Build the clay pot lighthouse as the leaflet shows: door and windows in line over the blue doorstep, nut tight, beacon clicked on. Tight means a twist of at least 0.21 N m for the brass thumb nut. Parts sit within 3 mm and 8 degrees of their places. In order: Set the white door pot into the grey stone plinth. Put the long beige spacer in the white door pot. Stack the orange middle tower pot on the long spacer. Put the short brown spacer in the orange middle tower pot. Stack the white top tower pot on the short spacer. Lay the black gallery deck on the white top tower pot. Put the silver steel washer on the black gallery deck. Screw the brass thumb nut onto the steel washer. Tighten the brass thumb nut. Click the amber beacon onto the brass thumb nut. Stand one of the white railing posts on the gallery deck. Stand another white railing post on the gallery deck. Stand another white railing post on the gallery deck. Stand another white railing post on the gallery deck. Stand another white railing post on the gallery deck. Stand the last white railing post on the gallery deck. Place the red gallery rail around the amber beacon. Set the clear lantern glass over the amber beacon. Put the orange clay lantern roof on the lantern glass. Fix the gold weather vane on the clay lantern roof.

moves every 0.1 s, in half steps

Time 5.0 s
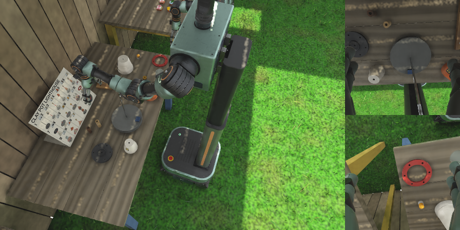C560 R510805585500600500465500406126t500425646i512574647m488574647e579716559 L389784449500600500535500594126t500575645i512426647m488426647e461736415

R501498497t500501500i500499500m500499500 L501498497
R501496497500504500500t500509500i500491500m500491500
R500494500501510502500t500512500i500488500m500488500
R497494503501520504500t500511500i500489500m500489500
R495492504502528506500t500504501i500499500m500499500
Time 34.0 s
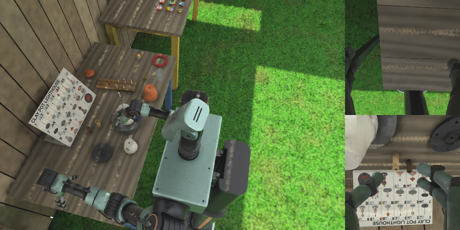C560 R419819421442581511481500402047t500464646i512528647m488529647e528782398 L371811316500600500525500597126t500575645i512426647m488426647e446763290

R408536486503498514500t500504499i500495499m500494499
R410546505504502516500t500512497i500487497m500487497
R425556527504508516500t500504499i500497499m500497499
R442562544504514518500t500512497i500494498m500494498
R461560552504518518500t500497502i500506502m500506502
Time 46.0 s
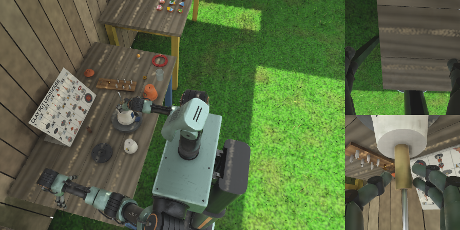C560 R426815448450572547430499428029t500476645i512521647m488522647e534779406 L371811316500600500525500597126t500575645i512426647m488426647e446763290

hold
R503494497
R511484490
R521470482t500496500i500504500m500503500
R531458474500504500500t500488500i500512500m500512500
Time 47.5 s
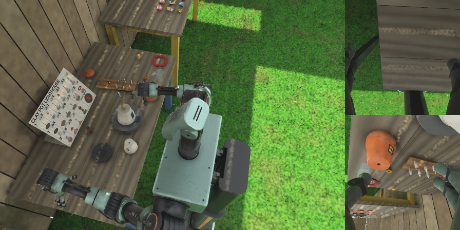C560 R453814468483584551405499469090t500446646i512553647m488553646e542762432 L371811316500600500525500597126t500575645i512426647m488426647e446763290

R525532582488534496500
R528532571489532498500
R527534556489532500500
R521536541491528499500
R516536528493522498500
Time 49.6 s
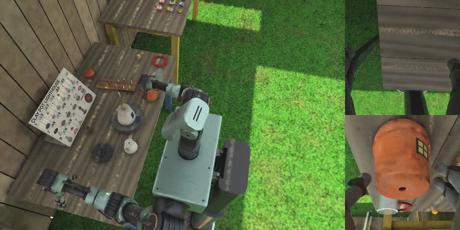C560 R463844498504591540400500509090t500446646i512553647m488553646e523766430 L371811316500600500525500597126t500575645i512426647m488426647e446763290

Rt500508500i500496500
Rm500495500
Rt500502500i500496500m500495500
Ri500496500m500495500
Ri500496500m500495500
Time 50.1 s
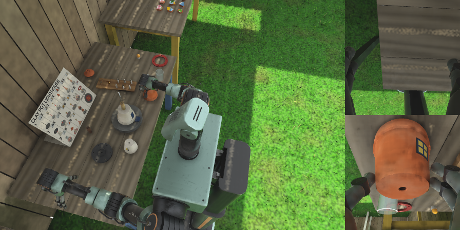C560 R463844498504591540400500509076t500453646i512547647m488545646e523766431 L371811316500600500525500597126t500575645i512426647m488426647e446763290

Rt500502500i500496500m500495500
Rt500503500i500496500m500495500
Rt500503500i500496500m500495500
Rt500499500i500500499m500499500
Rt500509499i500493499m500493499
Rt500520497i500485498m500485498
R503494497t500528495i500479498m500479497
R503482497m500479497
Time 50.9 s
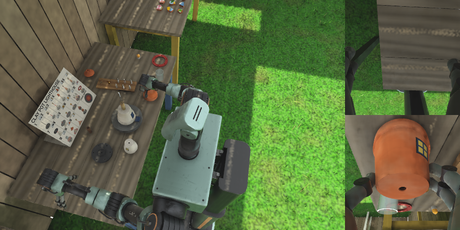C560 R463844498504592540400500509069t500456645i512543646m488541646e523766431 L371811316500600500525500597126t500575645i512426647m488426647e446763290

R501468497t500529494i500477497m500476496
R502464499
R501470497
R501482497
hold
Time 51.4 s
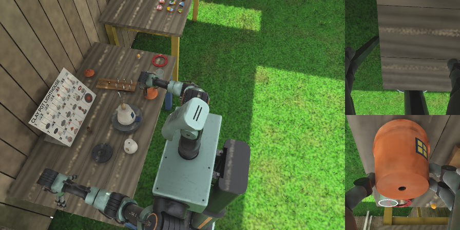C560 R463838498504591540400500509068t500456645i512542646m488540646e526764433 L371811316500600500525500597126t500575645i512426647m488426647e446763290

hold
R491486499500494500500
R479474501498486501500
R468460505496478499500
R460452506496470499500
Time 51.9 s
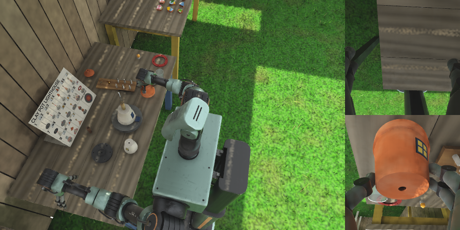C560 R458834499500592539400500500068t500456645i512542646m488540646e524762434 L371811316500600500525500597126t500575645i512426647m488426647e446763290

R455446505494466500500
R456446503494464500500
R458444502496464499500
R462442501496464499500
R464440496497464499500
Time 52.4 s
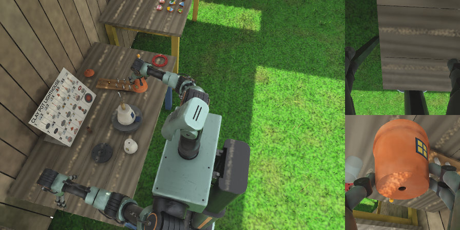C560 R445819500488594531407500464068t500456645i512542646m488540646e520757439 L371811316500600500525500597126t500575645i512426647m488426647e446763290

R464436494497462499500
R467434491498462501500
R470430487500464500500
R472424482503464501500
R474420480501464502500
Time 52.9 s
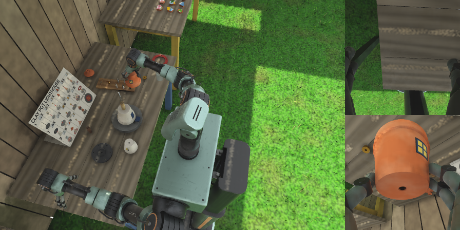C560 R436803498478594526423500436068t500456645i512542646m488540646e518752443 L371811316500600500525500597126t500575645i512426647m488426647e446763290

R479418476501464502500
R478414469503464503500
R481412464504464505500
R482414462502464506500
R485416459502464506500
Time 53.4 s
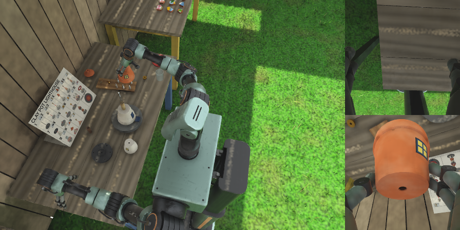C560 R430781490468593519449500414068t500456645i512542646m488540646e520744448 L371811316500600500525500597126t500575645i512426647m488426647e446763290

R488420453503464508500
R491426450502464506500
R492432448501464504500
R493442445499464504500
R495450440499464504500
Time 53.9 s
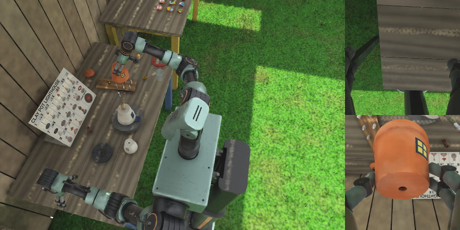C560 R426761475458591506485500401068t500456645i512542646m488540646e522737452 L371811316500600500525500597126t500575645i512426647m488426647e446763290

R499460437499462503500
R501470438500462500500
R500478436500462500500
R501486438500464500500
R502494442499464498500
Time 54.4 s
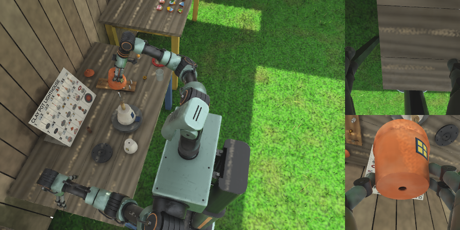C560 R425756459459591491520500402068t500456645i512542646m488540646e520737452 L371811316500600500525500597126t500575645i512426647m488426647e446763290

R502500446499464498500
R502506453501464497500
R503512461501464497500
R504528475501472497500
R504548488501480497500
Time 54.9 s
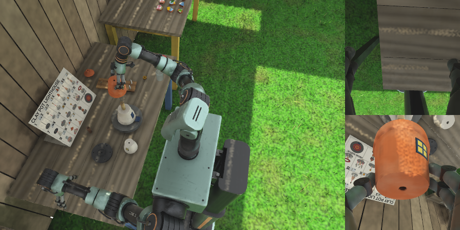C560 R425762449466592481548499412068t500456645i512542646m488540646e515744448 L371811316500600500525500597126t500575645i512426647m488426647e446763290

R504568494
R503578497500498500500
R503572497
R503558497
R504540499
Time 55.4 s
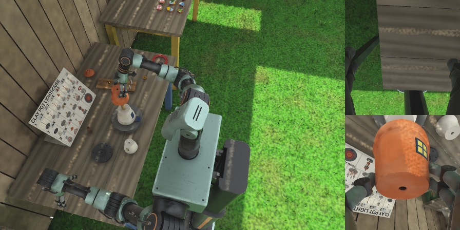C560 R425781449466592479550499414068t500456645i512542646m488540646e518751444 L371811316500600500525500597126t500575645i512426647m488426647e446763290

R503524497
R503510497
hold
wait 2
R502498499
R502502499
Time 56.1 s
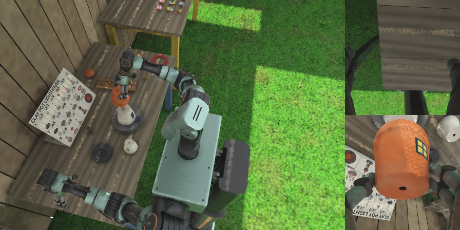C560 R425784449466592480550499414068t500456645i512542646m488540646e519752443 L371811316500600500525500597126t500575645i512426647m488426647e446763290

R503506497
R503508497
R503508497
R503506497
R503506497
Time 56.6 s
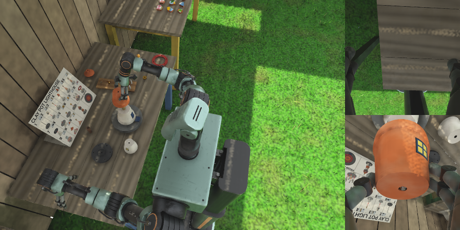C560 R425786449466592480550499414068t500456645i512542646m488540646e519753442 L371811316500600500525500597126t500575645i512426647m488426647e446763290

R503504497
hold
hold
R501510497
R501526497
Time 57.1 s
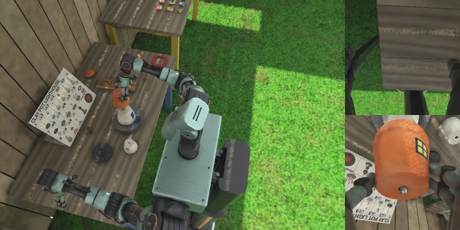C560 R425788449466592480550499414068t500456645i512542646m488540646e520754441 L371811316500600500525500597126t500575645i512426647m488426647e446763290

R503548497
R504562499
R503570497
R503568497
R501556497
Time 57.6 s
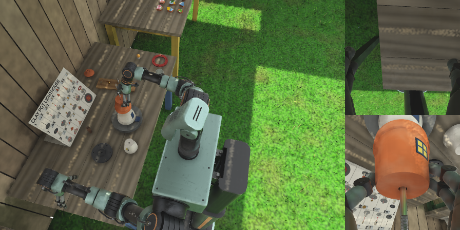C560 R425806449466592479550499414068t500456645i512542646m488540646e520761435 L371811316500600500525500597126t500575645i512426647m488426647e446763290

R501544497
R503528497
R504516499
hold
R501498497
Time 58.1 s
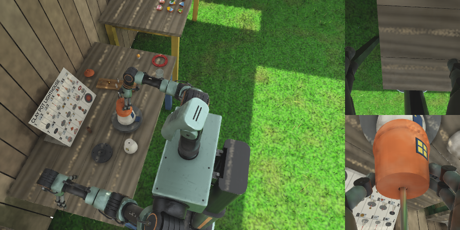C560 R425814449466592479550499414068t500456645i512542646m488540646e519764432 L371811316500600500525500597126t500575645i512426647m488426647e446763290

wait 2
R501500497t500522497i500483498m500482497
Rt500507500i500494500m500494500
Rt500499500i500501500m500501500
Rt500498500i500502500m500502500
Rt500497500i500503500m500503500
Rt500496500i500504500m500504500
Rt500494500i500507500m500508500
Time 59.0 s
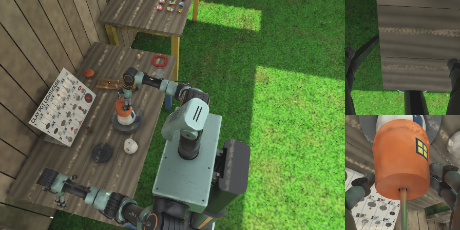C560 R425814449466592480550499414076t500452645i512546647m488544646e519764432 L371811316500600500525500597126t500575645i512426647m488426647e446763290

Rt500497500i500504500m500506500
hold
hold
R504494499 L504500494t500496500i500504500m500504500
R509480501 L513502483500502500500t500488500i500512500m500512500
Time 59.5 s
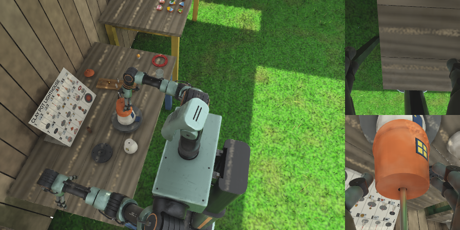C560 R425814449466592480550499414084t500449645i512550647m488549646e519764432 L371811316500600500525500597126t500574646i512427647m488427647e446763290

R515464505 L526506465500506500500t500488500i500512500m500512500
R520444510 L542512445500512500500t500490500i500511500m500511500
R523432511 L555518429500518500500t500493500i500511500m500511500
R517434505 L565520421500520500500t500494500i500511500m500511500
R506440500 L570522417499522498500t500494500i500511500m500511500
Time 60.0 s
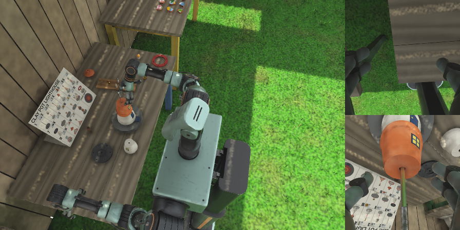C560 R429799451466592480550500413084t500449645i512550647m488549646e525755441 L385816298500600500539500592094t500558646i512447647m488447647e458774280

R499456496 L569522420499522498500t500494500i500511500m500511500
R497472497 L572524423499524498500t500493500i500511500m500511500
R499486498 L578522427499524496500t500492500i500511500m500511500
L583522430499524496500t500491500i500512500m500512500
L586522433499524496500t500491500i500512500m500512500
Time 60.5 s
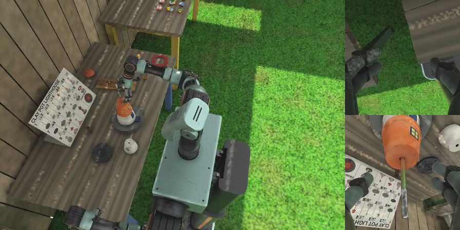C560 R429794451466592480550499414084t500449645i512550647m488549646e524753443 L403821280501600499557500582070t500548646i512461647m488461647e476783260

L588520437499524496500t500491500i500512500m500512500
L585518442498522494500t500492500i500505500m500505500
L583520447496518495500t500489500i500506500m500506500
L571516455497514497500t500488500i500504500m500504500
L558512466499512498500t500491500i500501500m500501500
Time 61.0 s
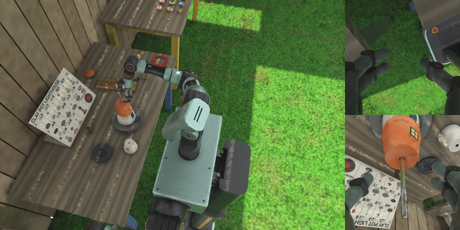C560 R429794451466592480550499414084t500449645i512550647m488549646e524753442 L426827264504600496572500569041t500532646i512473647m488473647e496781240

L541508477499508498500t500492498i500508498m500508498
L524504485499504498500t500496500i500501500m500501500
L512502492t500493498i500506499m500506499
Lt500499500i500498500m500498500
Li500498500m500498500
hold
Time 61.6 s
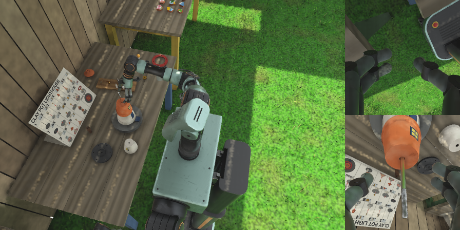C560 R429794451466592480550499414084t500449645i512550647m488549646e524753442 L430828261504600495574500567033t500526645i512476646m488476646e501779234

hold
hold
L503498497
hold
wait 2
B500500498
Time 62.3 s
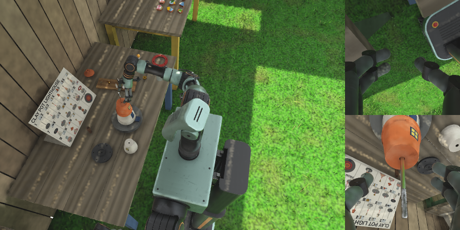C560 R429794451466592480550499414084t500449645i512550647m488549646e524753442 L431828261505600495574500567034t500526645i512475646m488475646e501779233

B500500494
B500500487
B499500479
B499500472
B499499466
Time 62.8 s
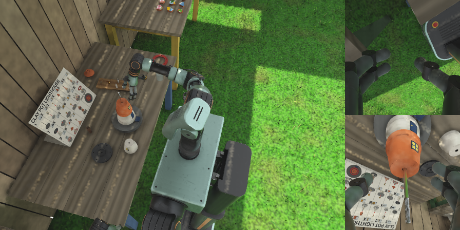C560 R437794457465592482545499411084t500449645i512550647m488549646e532753442 L428828267504600495578500563034t500526645i512475646m488475646e496779235

B499499459
B499500453
B498500446
B498500442
B498499437
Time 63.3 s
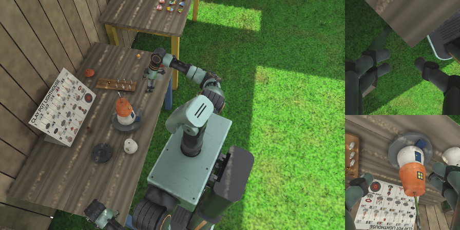C560 R466794471462592489528499404084t500449645i512550647m488549646e556753439 L421828286503600494588500547034t500526645i512475646m488475646e482779242

B498499432
B498499426
B498500424
B498500423
B498500420
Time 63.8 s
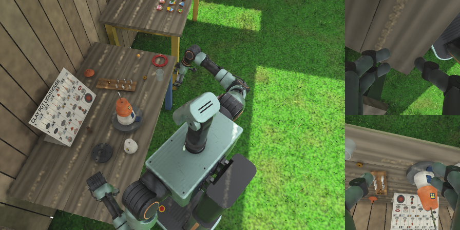C560 R507794481461592498503499400084t500449645i512550647m488549646e590753426 L418828313502600493597500524034t500526645i512475646m488475646e465779257

B497499418
B497499415
B498499417
B498500416
B497500415
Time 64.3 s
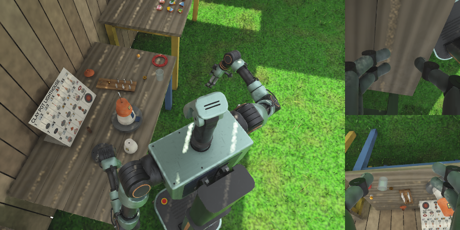C560 R560794479462592510472499404084t500449645i512550647m488549646e622753401 L424828347499600493600500493034t500526645i512475646m488475646e451779279

B497500417
B498499419
B498499424
B498499427
B498500430
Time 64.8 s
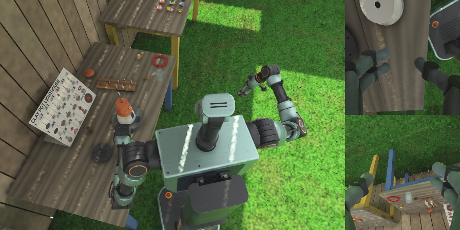C560 R609794461467592521444499417084t500449645i512550647m488549646e644753368 L439828376497600494593500463034t500526645i512475646m488475646e444779303

B498500435
R497496497 B498500440
B499499444
B499499450
B499500457
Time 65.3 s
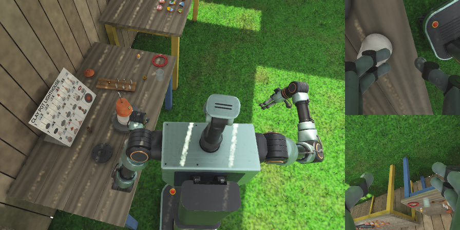C560 R643794436473592529426499433084t500449645i512550647m488549646e654753341 L457828396496600495581500441034t500526645i512475646m488475646e444779322

B499500463
B499500470
B499499475
B499500483
B500500490
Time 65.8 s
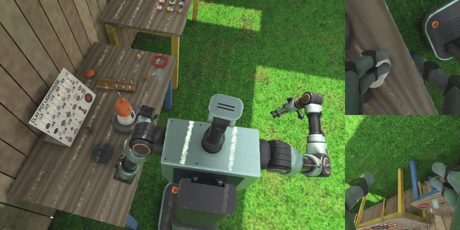C560 R656794423476592532419499442084t500449645i512550647m488549646e656753327 L467828403495600495574500433034t500526645i512475646m488475646e446779330

hold
hold
hold
hold
hold
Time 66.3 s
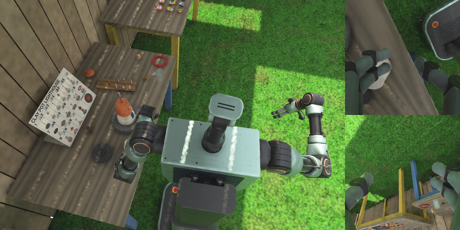C560 R656794423477592532418499442084t500449645i512550647m488549646e656753327 L467828404495600495574500432034t500526645i512475646m488475646e446779331

L481500500500506500500
L458502502498512501500
L432504505497520503500
L410506509496528506500
L402506510496532506500
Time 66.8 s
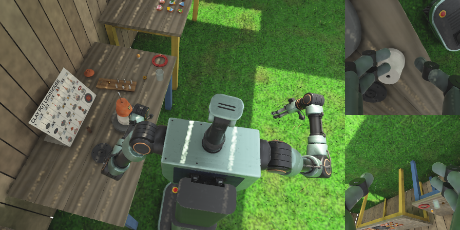C560 R656794423477592532418499442084t500449645i512550647m488549646e656753327 L454829405492599494563500422034t500526645i512475646m488475646e431771334

L402506510496534506500
L400506511496536506500
L402506510498536507500
L400508511498536507500
L400510512496536508500
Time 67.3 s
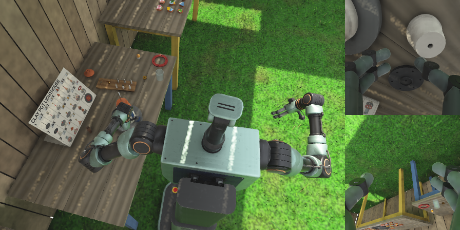C560 R656794423477592532418499442084t500449645i512550647m488549646e656753327 L427831409484599494534500406034t500526645i512475646m488475646e412754339

L399508515497536510500
L397508516499536509500
L397508516501536508500
L396508518501534508500
L396508518501534508500
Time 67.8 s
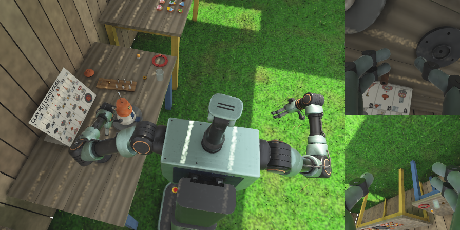C560 R656794423477592532418499442084t500449645i512550647m488549646e656753327 L399834415475597499501500400034t500526645i512475646m488475646e405744343

L399506521501532510500
L402506522501532510500
L407508520501530508500
L425510516503526508500
L449512512503522508500
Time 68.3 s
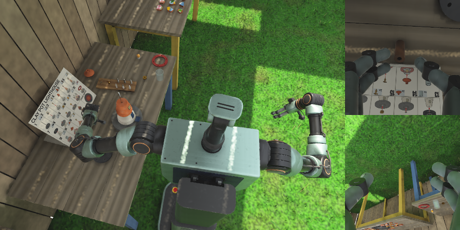C560 R656794423477592532418499442084t500449645i512550647m488549646e656753327 L373836421470595508474500404034t500526645i512475646m488475646e406745347

L472510506502516506500
L488508502501510504500
L496502499
L499500498
hold
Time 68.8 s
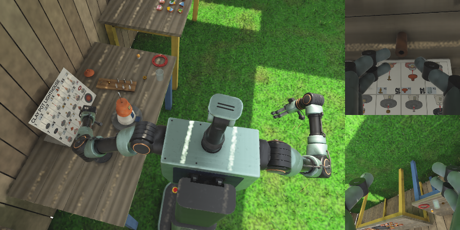C560 R656794423477592532418499442084t500449645i512550647m488549646e656753327 L369838423468594511466500406034t500526645i512475646m488475646e408747348

hold
hold
hold
L504498499
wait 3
L494514500
